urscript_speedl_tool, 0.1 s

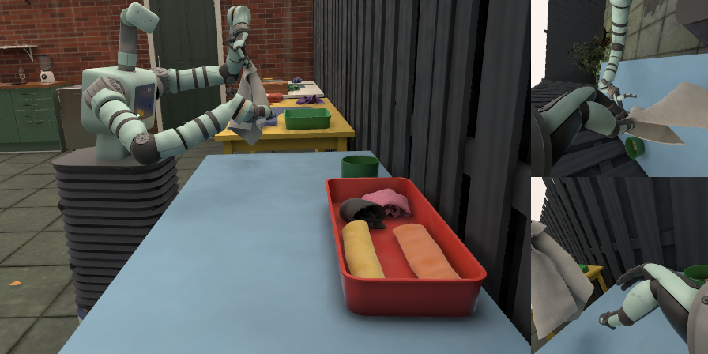R -35 221 1453, -22 43 88, 96 -9 28, 55, tips 13 5 104, 18 73 106, 3 73 106. L -66 50 1615, 43 90 -8, 37 -9 92, 0, tips 18 -29 105, 19 -42 106, 4 -40 105. Base. Camera 425, -1 29 96, 100 4 0

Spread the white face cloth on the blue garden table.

speedl(in_tool([-0.006, 0.008, -0.005, 0.15, 0.04, -0.05]), a=5) # right
rq_move(80) # right
set_thumb([0.000, 0.000, 0.000]) # right
set_index([0.000, 0.000, 0.000]) # right
set_middle([0.000, 0.000, 0.000]) # right
speedl(in_tool([0.017, -0.020, -0.002, 0.02, -0.20, 0.36]), a=5) # left
rq_move(255) # left
set_thumb([0.000, 0.000, 0.000]) # left
set_index([0.000, 0.000, 0.000]) # left
set_middle([0.000, 0.000, 0.000]) # left
set_base([0.000, 0.000, 0.00])
